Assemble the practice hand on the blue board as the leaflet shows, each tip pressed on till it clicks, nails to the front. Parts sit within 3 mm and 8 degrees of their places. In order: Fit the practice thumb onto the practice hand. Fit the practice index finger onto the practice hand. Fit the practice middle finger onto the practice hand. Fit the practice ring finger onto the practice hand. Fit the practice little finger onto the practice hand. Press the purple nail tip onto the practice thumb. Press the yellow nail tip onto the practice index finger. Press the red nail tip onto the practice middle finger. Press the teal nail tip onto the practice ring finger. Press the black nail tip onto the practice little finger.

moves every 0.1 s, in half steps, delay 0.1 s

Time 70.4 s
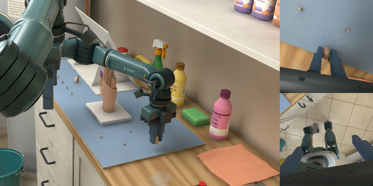C525 R458599453499600499512500401110e459556379 L526670533500600500576500566018e463613575

L459430545500432502500
L460432547500432502500
L460434547500430500500
L458436549500430500500
L457436552499430502500
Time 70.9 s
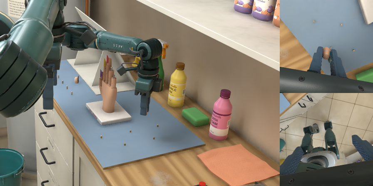C525 R458599453499600500512500401110e459556379 L515651546501600500521499598018e454606590

L458436555499432502500
L456438558500432502500
L455442560500432502500e452460540
L454444565500430500500e446458542
L456448564500432500500e448472533
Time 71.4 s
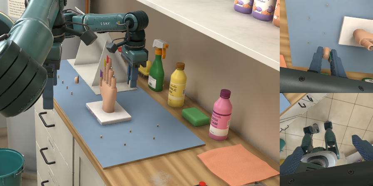C525 R458599453499600499512500401110e460556379 L503634561500600500457500590018e442598601

L459454561500432502500e451484528
L464462554500432502500e456486523
L468468547500430500500e456480521
L474478539500432500500e464478515
L479486532500432500500
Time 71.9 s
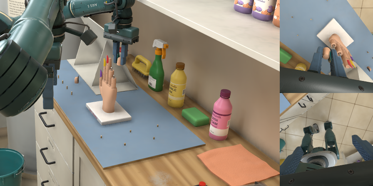C525 R458599453499600499512500401110e460556379 L492622577500600500411500545018e429592609

L483494525500432500500
L486498520500432500500
L490504517500432502500
L491506514500434502500
L493510512500446500500
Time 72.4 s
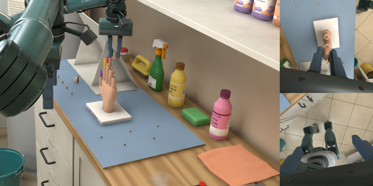C525 R458599453499600499512500401110e459556379 L487621583500600500402500483018e423591611

L494512510500462500500
L495508505500480500500
hold
hold
L500520502501502496500
